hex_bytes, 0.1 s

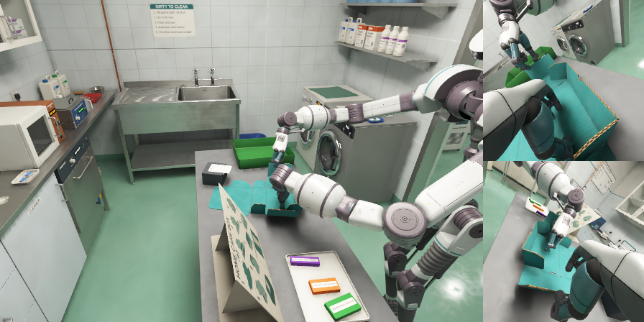R 198 746 1266, -12 99 -11, -38 -15 -91, 31, tips 27 23 136, 24 95 138, 9 54 93. L 201 828 1041, 0 100 -1, -11 -1 -99, 39, tips 22 -18 145, 22 -100 146, 8 -54 93. Base. Camera 843, 0 50 87, 100 -1 0

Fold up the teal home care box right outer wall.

8248977A7800800800BE67F37F580180080080080080080080080080080080080098A800800800800800800800800800800800800
